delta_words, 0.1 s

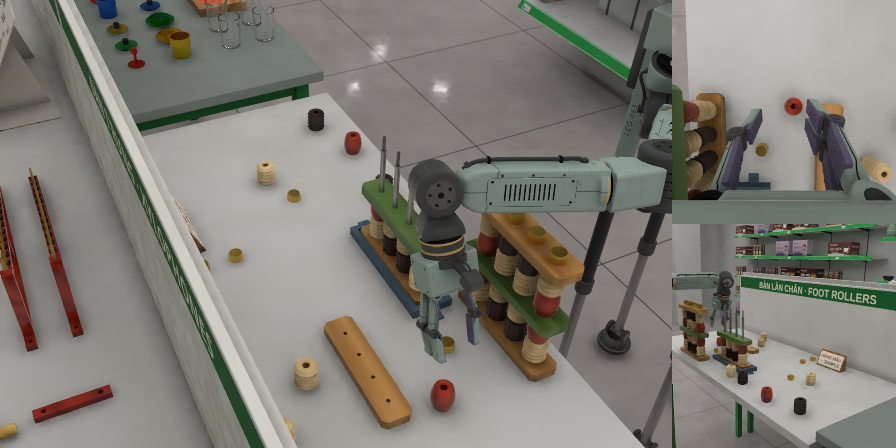R 181 893 790, 16 93 -32, -90 1 -43, 56. Base. Camera 1021, 0 64 77, 100 0 0

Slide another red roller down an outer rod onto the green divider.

R left 8 down 18 near 16 tipnear 1 close 1
